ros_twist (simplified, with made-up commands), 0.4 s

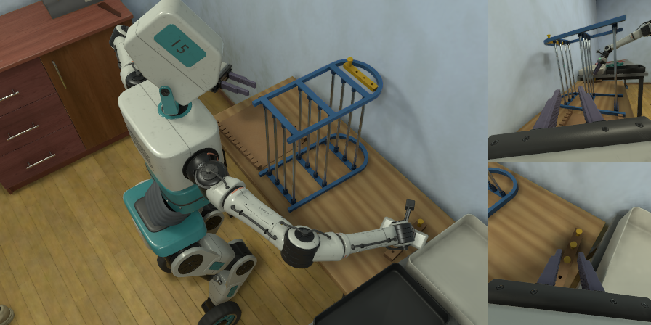R 531 -564 814, 52 24 -82, 42 -91 0, 36. L 438 197 924, 43 -90 0, -90 -43 0, 40. Base. Camera -246 -1008 2189, 29 56 -78, 84 -54 -8

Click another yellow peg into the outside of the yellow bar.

right_twist: {linear: {x: -0.001, y: -0.001, z: -0.009}, angular: {x: 0.00, y: 0.00, z: 0.00}}
right_gripper: {position: 0.036}
left_twist: {linear: {x: 0.000, y: 0.000, z: 0.000}, angular: {x: 0.00, y: 0.00, z: 0.00}}
left_gripper: {position: 0.040}
cmd_vel: {linear: {x: 0.000, y: 0.000}, angular: {z: 0.000}}
